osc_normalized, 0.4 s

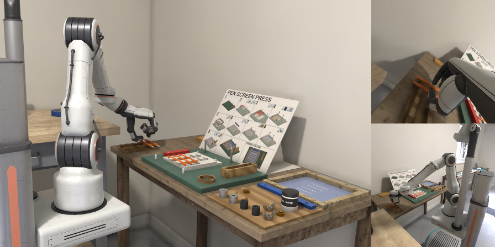R 536 316 31, 27 -4 -96, 95 -13 27, 6, tips 24 47 155, 26 87 156, 9 62 106, -14 57 94, -31 56 84. Base. Camera -464 -1100 455, 64 74 -20, 76 -65 3

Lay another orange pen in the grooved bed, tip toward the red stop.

[-0.001, 0.000, -0.073, -0.011, -0.009, 0.014, 0.92, 0.000, 0.000, 0.000, 0.000, 0.000, 0.000, 0.000, 0.000, 0.000, 0.000, 0.000, 0.000, 0.000, 0.000, 0.000, 0.000, 0.000, 0.000]
